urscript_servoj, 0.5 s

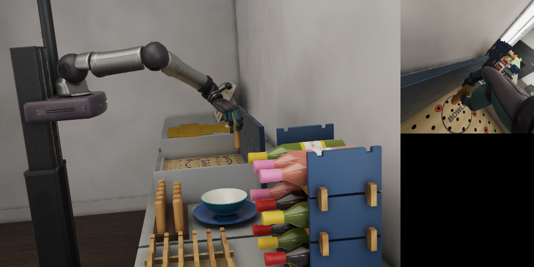R joints 21 86 66 80 53 -87 -52, 679 44 234, 20 -8 -98, 51 -84 18, 18, tips 15 30 124, 24 63 125, 6 62 125, -10 43 56, -22 42 51. Torso joints 872. Base. Camera 497 -1664 556, 2 98 -19, 100 -4 -8
servoj([0.3586, 1.5092, 1.1604, 1.3906, 0.9273, -1.5206, -0.9056])
rq_move(207)
set_thumb([0.015, 0.030, 0.124])
set_index([0.024, 0.063, 0.125])
set_middle([0.006, 0.062, 0.125])
set_ring([-0.010, 0.043, 0.056])
set_little([-0.022, 0.042, 0.051])
set_torso([0.872])
set_base([0.000, 0.000, 0.0000])

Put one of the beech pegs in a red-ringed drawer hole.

servoj([0.2209, 1.6997, 1.0846, 1.1370, 0.8414, -1.4226, -0.8483])
rq_move(247)
set_thumb([0.016, 0.042, 0.120])
set_index([0.023, 0.056, 0.123])
set_middle([0.006, 0.056, 0.123])
set_ring([-0.011, 0.043, 0.056])
set_little([-0.021, 0.041, 0.051])
set_base([0.000, 0.000, -0.0001])
